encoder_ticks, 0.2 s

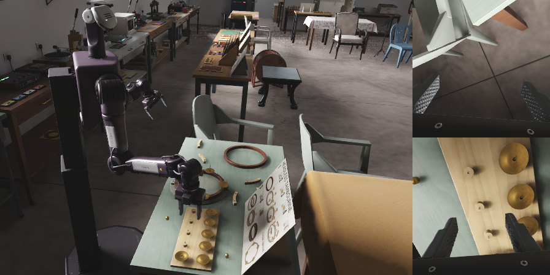R joints 0 5 51 103 13 -107 67, 295 -544 107, 0 0 -100, 76 -65 0, 63. L joints -21 -6 16 137 -2 -87 -79, 399 319 195, 46 13 -88, -78 -41 -47, 110. Torso joints 827. Base. Camera -60 -1523 973, 35 82 -45, 93 -37 3
2043,2106,2623,3224,2199,825,2810,63,1812,1976,2226,3609,2027,1059,1150,110,827,0,0,2048

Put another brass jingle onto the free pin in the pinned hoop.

2065,2144,2698,3169,2185,835,2745,63,1811,1977,2225,3609,2027,1058,1151,110,827,0,0,2048
